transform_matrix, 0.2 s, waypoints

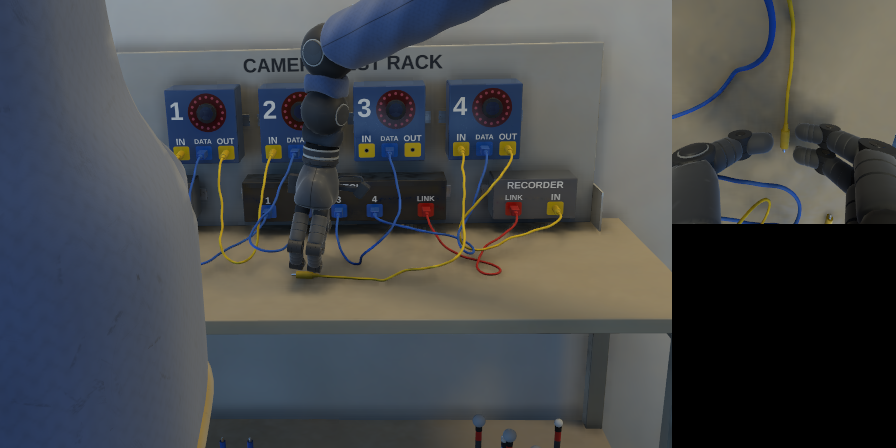R 757 -310 825, 0 12 -99, -97 24 3, 23, tips 0 -24 159, 15 22 160, -15 22 160. Camera -501 -284 1294, 95 -5 -30, -6 -100 -3
matrix: -0.243 -0.970 0.000 0.757 -0.963 0.241 0.122 -0.310 -0.118 0.030 -0.993 0.825; gripper: 0.023; thumb: 0.000 -0.024 0.159; index: 0.015 0.022 0.160; middle: -0.015 0.022 0.160

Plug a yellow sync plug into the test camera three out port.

matrix: -0.244 -0.970 0.000 0.757 -0.963 0.242 0.121 -0.309 -0.118 0.030 -0.993 0.821; middle: -0.015 0.022 0.161
